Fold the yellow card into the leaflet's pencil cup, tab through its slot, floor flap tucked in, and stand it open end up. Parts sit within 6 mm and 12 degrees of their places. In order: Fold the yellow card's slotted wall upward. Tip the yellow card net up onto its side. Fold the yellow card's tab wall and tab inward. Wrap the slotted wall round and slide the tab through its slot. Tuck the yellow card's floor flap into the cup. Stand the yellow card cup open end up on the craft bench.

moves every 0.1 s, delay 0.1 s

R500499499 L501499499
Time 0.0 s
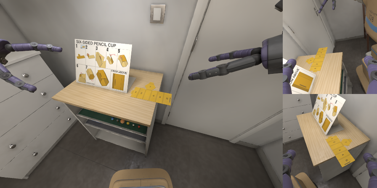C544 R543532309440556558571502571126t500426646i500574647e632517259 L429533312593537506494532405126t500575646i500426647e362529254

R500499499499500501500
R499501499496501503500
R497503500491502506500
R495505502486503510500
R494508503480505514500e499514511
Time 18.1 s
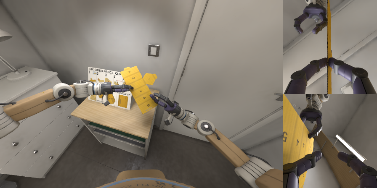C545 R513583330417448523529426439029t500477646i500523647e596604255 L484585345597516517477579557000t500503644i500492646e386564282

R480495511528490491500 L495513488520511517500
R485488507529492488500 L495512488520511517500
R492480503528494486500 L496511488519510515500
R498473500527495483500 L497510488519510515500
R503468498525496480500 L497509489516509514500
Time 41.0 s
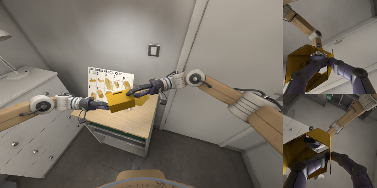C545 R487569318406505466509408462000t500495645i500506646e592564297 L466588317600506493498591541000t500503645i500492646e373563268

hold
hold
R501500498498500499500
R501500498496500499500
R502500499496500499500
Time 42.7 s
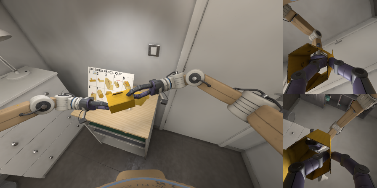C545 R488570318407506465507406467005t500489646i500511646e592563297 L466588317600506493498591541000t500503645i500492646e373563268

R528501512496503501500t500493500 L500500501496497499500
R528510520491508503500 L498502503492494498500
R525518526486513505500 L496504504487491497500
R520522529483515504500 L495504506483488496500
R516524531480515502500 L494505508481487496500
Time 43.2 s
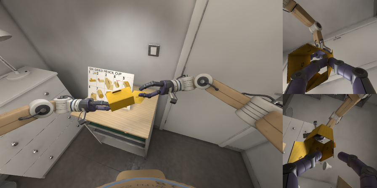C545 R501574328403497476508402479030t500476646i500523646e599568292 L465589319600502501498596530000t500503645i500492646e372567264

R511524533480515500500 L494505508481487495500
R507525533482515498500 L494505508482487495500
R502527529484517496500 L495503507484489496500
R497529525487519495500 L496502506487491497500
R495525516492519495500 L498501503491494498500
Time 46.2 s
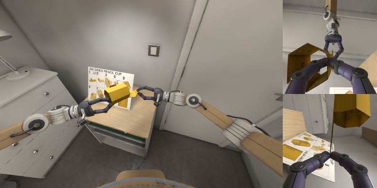C544 R495598354405508531496401512000t500493646i500507647e591586284 L461593326595499530505599487000t500503645i500492646e369573254

R499489499526495471500i500467478
R498489498527495469500i500467478
R498490496527495469500
R497491496528495469500
R495491495528495468500
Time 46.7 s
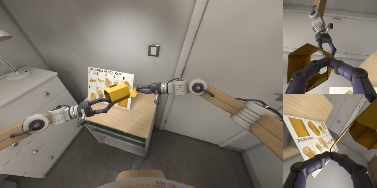C545 R494595354415540535448422465000t500495645i500506646e596570293 L461593326595499530505599487000t500503645i500492646e369573254

R495493495527496469500
R495494494527495470500
R495494494526495470500
R495496494524496473500
R496497495520497477500
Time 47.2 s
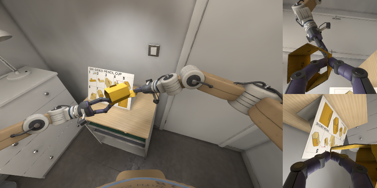C544 R492592353441559555426489434000t500495645i500506646e587555301 L461593326595499530505599487000t500503645i500492646e369573254

R497498495516498482500
R498499496512499487500
R499499497507499492500
R502499499496501504500
R504499501485503516500
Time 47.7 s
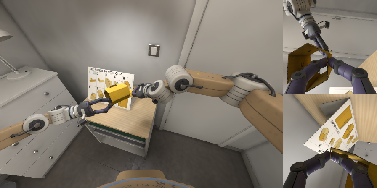C544 R491592351457557570432531433000t500495645i500506646e578549304 L461593326595499530505599487000t500503645i500492646e370573254

R506499503478504524500
R507499504476504527500e527517491
R507500503477504527500e524517490
R506501503478504526500
R505501502481503522500
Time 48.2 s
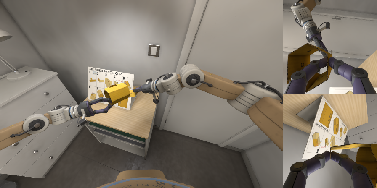C545 R493592353437558551426475438000t500495645i500506646e589557300 L461593326595499530505599487000t500503645i500492646e369573254

R505502501485502518500
R504501501489502513500
R503500500493501509500
R502499499497500504500 Lt500479488i500534477
hold
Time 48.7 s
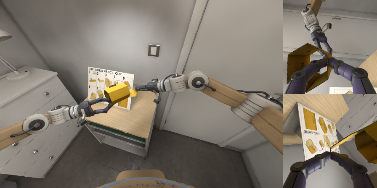C545 R494593354422549540437439452000t500495645i500506646e594564295 L461593326595499530505599487000t500503645i500492646e369573254

hold
R501499499500500500500t500516491i500476486
R501499499499500500500t500505498i500492497
Rt500499500i500501500
Rt500497500i500503500
R500500499497501504500t500495500i500505500
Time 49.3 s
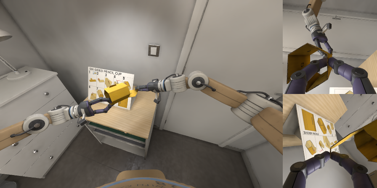C545 R494593354422549539438437453000t500493645i500508646e594564295 L461593326595499530505599487000t500503645i500492646e369573254

R500501499492502510500t500482500i500517500
R500501500487503515500i500515500
R500502501483503519500t500489500i500511500
R500502501480504523500
R501502500478504525500
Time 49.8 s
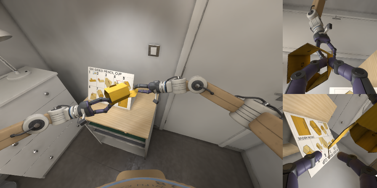C544 R493594354414539534451418469030t500476646i500523646e594570293 L461593326595499530505599487000t500503645i500492646e369573254

R501501499477504526500
R501501498477504527500
R501502498478504527500
R501502498478504526500
R501502498477505526500
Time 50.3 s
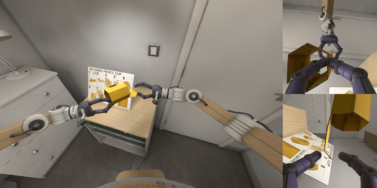C544 R493595355405508531496401512032t500475646i500524646e591585285 L461593326595499530505599487000t500503645i500492646e369573254

R501502499476505527500
R501502498477504526500
R501503497479504525500
R500503497481504522500
R499502497484503518500
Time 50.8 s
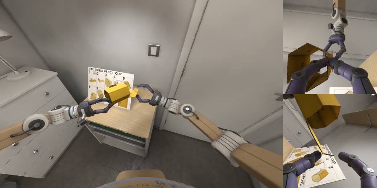C544 R493596354412478541542425550032t500475646i500524646e581598274 L461593326595499530505599487000t500503645i500492646e369573254

R499502497488502514500
R499501497492502510500
R500500498496502506500
R501498499499501502500
hold
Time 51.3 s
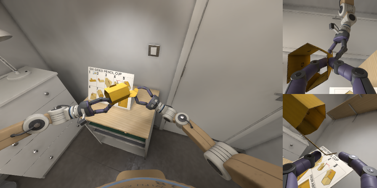C544 R493597354420467551560449561032t500475646i500524646e574604268 L461593327595499530505599487000t500503645i500492646e370573254

hold
R501499497498500502500
R500499496495500504500
R497498494496500504500
R495497493498500503500
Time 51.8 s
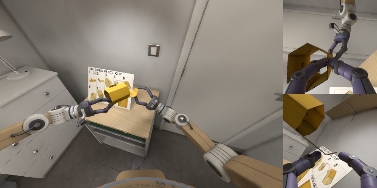C544 R493597354421467552561453563032t500475646i500524646e573604266 L461593327595499530505599487000t500503645i500492646e369573254

R493495492501500499500
R493493492504500496500
R494491493507499493500i500499500
R496489495509498490500t500503499i500494498
R497488498512498487500i500495499
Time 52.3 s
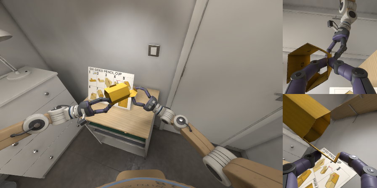C544 R489595350420468550559448561033t500475646i500525646e573605265 L461593327595499530505599487000t500503645i500492646e370573254

R498488498514497485500t500502500
R498488498514497484500t500501500e518485520
R498488497515497484500t500501500i500497500
R498489497515497484500
R497489497514497484500t500501500i500498500
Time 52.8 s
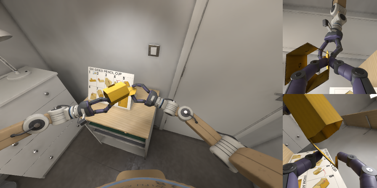C544 R486589349410481540538420547026t500478645i500521646e581599273 L461593327595499530505599487000t500503645i500492646e369573254

R497490496513497485500
R497492496512498487500t500497501i500505501
R498493496510498489500t500496501
R498494496507498492500t500496501
R500496498504499495500
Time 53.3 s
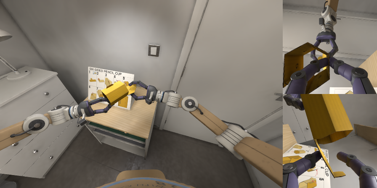C544 R484586348406497533513404526029t500476646i500522646e586591281 L461593326595499530505599487000t500504645i500492646e369573254

hold
hold
hold
R501501499502500499500t500501500
R502503500503499496500
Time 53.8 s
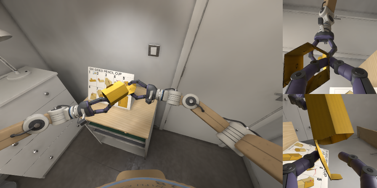C544 R484585347405500532508403523033t500474646i500524647e587590282 L461593326595499530505599487000t500504645i500492646e369573254

R503504501504499494500
R504505501505499494500t500501500 Lt500478487i500533478
R503504500505499495500
R502502499503499497500
R502500499
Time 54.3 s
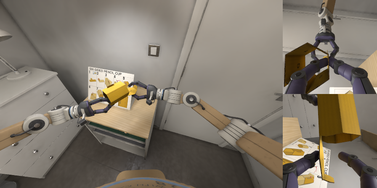C544 R484588348405506530499401515032t500475646i500524647e588587284 L461593326595499530505599487000t500503645i500492646e369573254

R502499499501500499500
hold
hold
R507500503496501505500
R513502508491503509500
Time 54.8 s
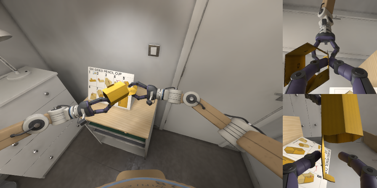C544 R485589348405507530497401514032t500475646i500524647e588587284 L461593326595499530505599487000t500503645i500492646e369573254

R517501512488503512500
R518500513486503516500
R512501508484503519500
R505502502482504521500
R501502498483504519500
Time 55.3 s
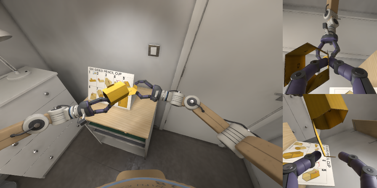C545 R492590354407491535523410537032t500475646i500524647e586592280 L461593326595499530505599487000t500503645i500492646e369573254

R500502497486503516500
R500501498490502512500
R500501498494502508500
R501500498497501504500
hold
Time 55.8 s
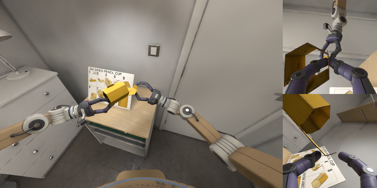C544 R492591354413476544547430554032t500475646i500524647e580600273 L461593327595499530505599487000t500503645i500492646e369573254

R501498499
hold
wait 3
R501497499
hold
R501498498500500501500
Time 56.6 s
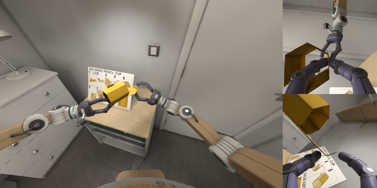C544 R492591354414476544547431555032t500475646i500524647e579600272 L461593327595499530505599487000t500503645i500492646e369573254

hold
hold
R498499497497501503500
R495500494494501506500
R494498491496500505500
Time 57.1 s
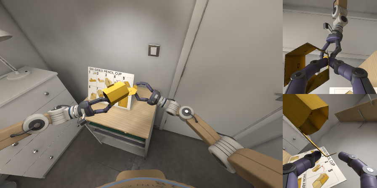C544 R491591354414474545549433556032t500475646i500524647e578601271 L461593327595499530505599487000t500503645i500492646e369573254

R493495491499500501500
R493493493504499495500
R495490495509498491500
R497489497512498487500
R497488497514497485500i500499500
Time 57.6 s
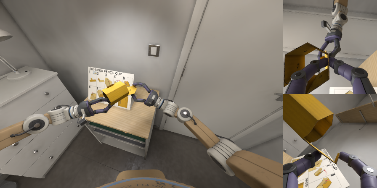C544 R487589351413476544547430554032t500475646i500525647e578601271 L461593327595499530505599487000t500503645i500492646e370573254

R498488497514497484500
R497489496514497484500
R496489495514497484500
R496490495514497485500
R496491495513497486500
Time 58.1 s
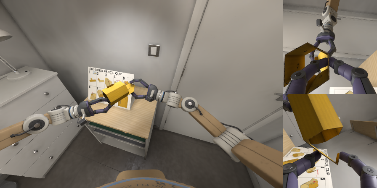C544 R485584349407493535520408534032t500475646i500524647e584593279 L461593326595499530505599487000t500503645i500492646e369573254

R496492495512497487500t500501499
R497493496510498489500
R498494496507499491500
R499496497504499495500
Ri500498499
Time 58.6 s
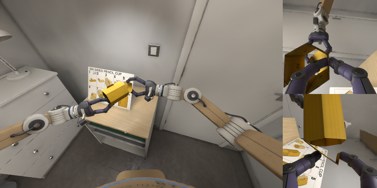C544 R482581347405508531497401515032t500476646i500524647e587586286 L461593326595499530505599487000t500503645i500492646e369573254

hold
hold
Rt500500501
hold
R500498498501500499500 Lt500478486i500533479
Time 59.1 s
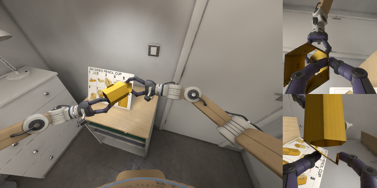C544 R482581347405509531495401513031t500475646i500523646e587585286 L461593326595499530505599487000t500503645i500492646e369573254

R499497497503499497500i500500501
R498495496505499495500
R497494495506499493500
R497494495506499494500i500499500
R498496496t500501499i500499499
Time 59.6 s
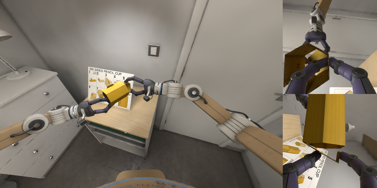C544 R481579346406514530488401507032t500475647i500524647e587583288 L461593326595499530505599487000t500503645i500492646e369573254

R498496497501500499500
hold
R501498498
hold
Rt500501500
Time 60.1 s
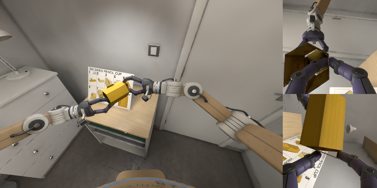C544 R480578345406516530485401503032t500475646i500524646e586582289 L461593326595499530505599487000t500503645i500492646e369573254

hold
hold
R501499498499500502500
R500498498497500504500
R500498498497500504500
R500498498498500503500
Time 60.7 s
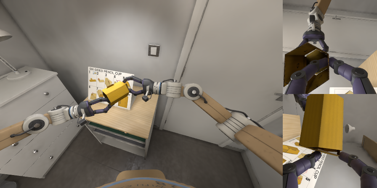C544 R479578345405513530488401506032t500475646i500524646e586583288 L461593326595499530505599487000t500503645i500492646e369573254

R501499498499500502500t500501500
R501499499
R502497500503500497500
R502494500507499493500
R502491500508498491500t500499500i500501500
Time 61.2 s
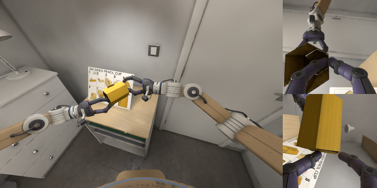C544 R479578345406514530487401504030t500476646i500524646e586583288 L461593326595499530505599487000t500503645i500492646e369573254

R502489501507499492500
R501487500505499495500
R500488499e500488507
R499491497
R498495496
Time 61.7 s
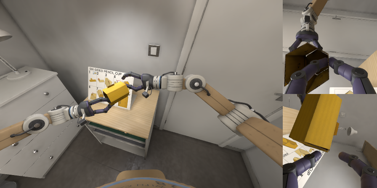C544 R479573346407520530477403495032t500475646i500524646e587576293 L461593326595499530505599487000t500503645i500492646e369573254

R497497495
R498499496
R499499497
hold
hold
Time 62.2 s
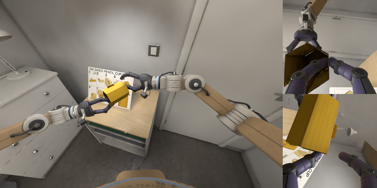C544 R478573344407520529477403495032t500475646i500524646e586576293 L461593326595499530505599487000t500503645i500492646e369573254

hold
hold
R502499499
hold
R502499499
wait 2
R512497505
